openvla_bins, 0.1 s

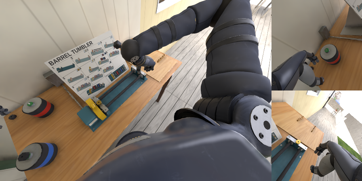R 43 -109 527, 0 53 85, 67 -63 39, 42, tips 15 18 124, 23 75 125, 6 75 125, -10 40 66, -22 39 60. L -618 131 415, 1 53 85, 33 80 -50, 51, tips 15 -11 125, 23 -78 126, 6 -77 126, -10 -40 66, -22 -39 59. Base. Camera 1408, 0 -52 -85

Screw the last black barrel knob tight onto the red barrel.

128 128 128 128 128 128 111 128 128 128 128 128 128 128 128 128 128 128 128 128 128 128 117 128 135 129 115 107 126 128 131 128 128 128 128 128 128 128 128 128 128 128 128 128 128 128 128
